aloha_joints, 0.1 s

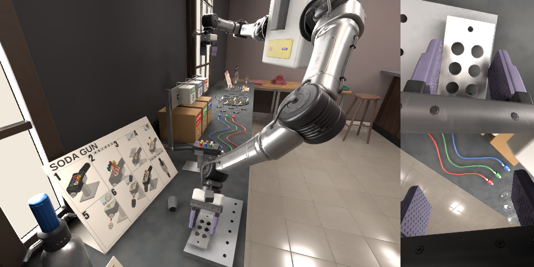R joints 25 93 -17 134 -83 91 16, 326 -402 510, 4 3 -100, 47 -88 -1, 94. L joints 43 44 -97 76 18 -70 -45, 458 435 51, 29 61 -74, 91 -42 0, 55. Torso joints 635. Base. Camera 517 824 549, -11 -90 -42, -99 11 1
[0.748, 0.767, -1.685, 1.318, 0.306, -1.220, -0.789, 0.58, 0.438, 1.620, -0.292, 2.345, -1.440, 1.592, 0.272, 1.00, 0.635, 0.000, 0.000, 0.000]

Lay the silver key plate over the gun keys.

[0.763, 0.796, -1.682, 1.376, 0.310, -1.250, -0.798, 0.47, 0.438, 1.618, -0.290, 2.345, -1.441, 1.594, 0.273, 1.00, 0.635, 0.000, 0.000, 0.000]
